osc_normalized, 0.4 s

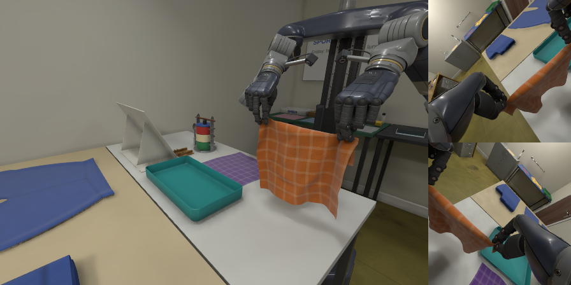R 562 -49 277, 0 0 -100, 100 4 0, 0, tips 12 36 124, 23 45 124, 7 49 126, -10 43 56, -22 42 51. L 592 165 278, 0 0 -100, -95 31 0, 0, tips 16 -35 123, 23 -45 124, 5 -41 123, -10 -43 56, -22 -42 51. Base. Camera 1085 233 399, -70 -64 -32, -68 74 0

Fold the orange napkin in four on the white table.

[0.000, 0.000, 0.000, 0.000, 0.000, 0.000, 1.00, 0.000, 0.000, 0.000, 0.000, 0.000, 0.000, 0.000, 0.000, 0.000, 0.000, 0.000, 0.000, 0.000, 0.000, 0.000, 0.000, 0.000, 0.000, 0.000, 0.000, 0.000, 1.00, 0.000, 0.000, 0.000, 0.000, 0.000, 0.000, 0.000, 0.000, 0.000, 0.000, 0.000, 0.000, 0.000, 0.000, 0.000, 0.000, 0.000, 0.000]
